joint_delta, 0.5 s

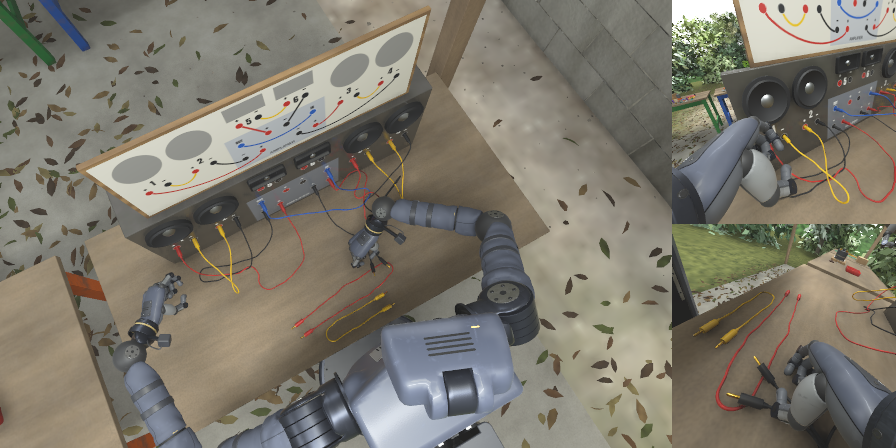R joints 39 36 -70 85 93 -67 -57, 370 -98 -2, -32 -4 -94, -12 99 0, 11, tips 17 28 106, 17 65 108, 6 43 74, -10 40 66, -22 39 60. L joints -4 59 9 88 112 -54 -29, 507 418 205, 15 -57 -81, -93 19 -31, 12, tips 17 -28 106, 17 -66 108, 7 -44 74, -10 -40 66, -21 -39 60. Torso joints 805. Base. Camera 171 118 1355, 25 -13 -96, -47 -88 0

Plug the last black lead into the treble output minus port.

R473556520585476563612501t501499501i500500500m500500500r500500501l500500499 L499500501501500501501499t500500500i500500500m500500500r500500500l501500500 B500500500
